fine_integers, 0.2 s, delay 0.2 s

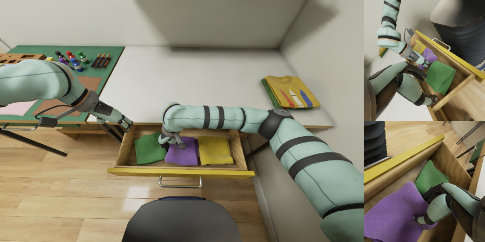R 410 39 729, 0 -41 -91, 0 91 -41, 37, tips 13 15 104, 18 64 105, 3 64 105. L 419 223 862, 0 20 -98, 0 98 20, 46, tips 13 -10 104, 18 -68 105, 3 -68 105. Base. Head 0 41. Camera 218 2 1226, 54 0 -84, 0 -100 0
40977,3885,72887,12,-30681,6521,3676,1286,1474,10438,1799,6412,10505,333,6408,10540,41938,22308,86205,-38,31225,3164,4587,1281,-981,10393,1784,-6808,10494,310,-6847,10511,0,0,0,14,7219

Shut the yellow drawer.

40951,4266,74313,5,-30674,6516,3649,1293,1410,10447,1803,6402,10508,326,6434,10559,41937,22303,86202,-38,31223,3175,4585,1282,-972,10400,1805,-6845,10481,333,-6885,10494,10,0,0,-3,7216
